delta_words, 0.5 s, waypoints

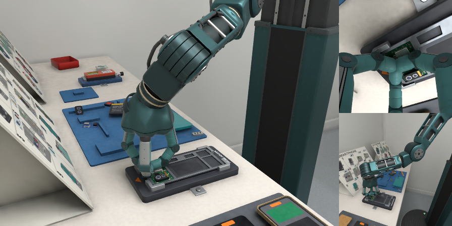R -40 350 521, -1 100 -2, 83 0 -56, 0, tips 0 -6 135, 6 4 135, -6 3 135. Base. Camera 369, 0 40 92, 100 0 0

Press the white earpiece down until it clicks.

R up 25 tipaway 1 tipright 1 open 19t500518485i476486476m525486474 B500500500
